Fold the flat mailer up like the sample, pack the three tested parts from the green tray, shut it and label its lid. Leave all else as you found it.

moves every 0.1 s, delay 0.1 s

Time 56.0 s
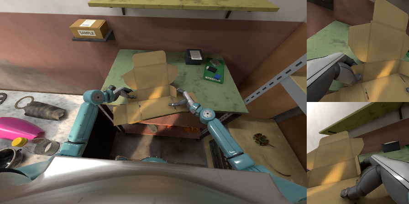C557 R523627343414544527517474595081t526499624i520595625m504595626e580603239 L466623341582557495515470406006t515456624i521433625m504437625e415605251 E504557

R499506503t463502495 L505502517501506501500t503478490i499515495m500506497
R498506503503499496500 L505502517503506501500t504477489i499514495m500507497
R497505502t465500494 L504501517504505501500t503480490i499512496m500506498
R496505501503497496500t465498494i504496501 L504501516506505501500m500504499
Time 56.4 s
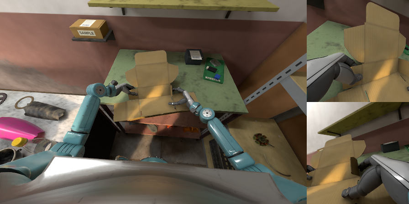C557 R523627344415544528518474595080t523502625i517598625m504595626e580603240 L468623347580559488507471405000t515454622i520438624m504442623e415602260 E504557

R496504501t466496494i507494501 L505501515508506500500i500512496
R495503501t466494494i508492502 L506501515509506500500m501502499
R493504500504495496500t468492494i509491502 L507501513509505500500
R491504499t469491493i509491502 L507501510507504500500
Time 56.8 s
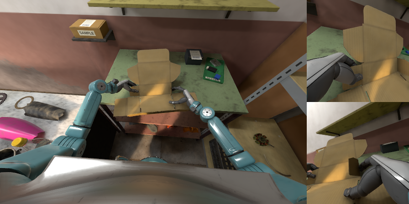C557 R524626345415544529519474595078t519505625i516600624m504595625e581602241 L469623353579561487499481402000t515454622i520439624m504443623e415600265 E504557

Rt469489493i510490502 L506502506504503499500
Rt469488492i510489502 L506502503502502499500
Ri511488502
R490506496503494496500t469487492
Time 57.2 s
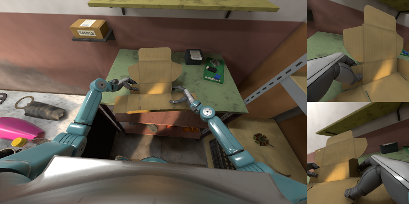C557 R524626346415544530519474595077t518505625i516599624m504595625e581602241 L469623356578561488495488401000t515454622i520439624m505443623e415600267 E504557

R489506496t469487491i512487502
hold
Rt470486491i512486502
Ri512486502 L506503500
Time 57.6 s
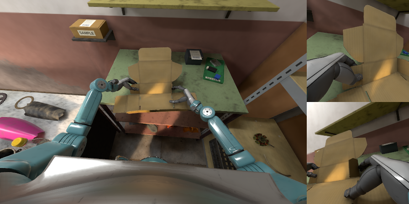C557 R524626346415544530520474594078t519504625i517597624m504595626e581602241 L469622356578561489495488401000t515454622i520439624m505443623e415600267 E504557

Rt472485491i511486502
R489505494t473484491i511485502 L506503501
R490505493t475483491i511485502 L505503502
R492505492t477484492i512485502 L504503503
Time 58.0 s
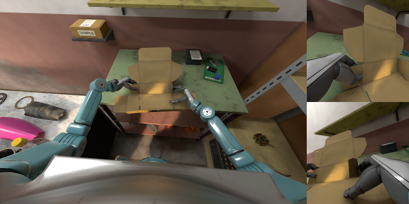C557 R525626346416544530520474594080t520501625i519596625m504595626e581602241 L469622356578561489495488401000t515454622i520439624m505443623e415599267 E504557

R494505492t474488492 L503503504
R495504492t474492493i510487501 L503503505
R495502493t474494494 L502503505t502481491m500504498
R494499495t476494494
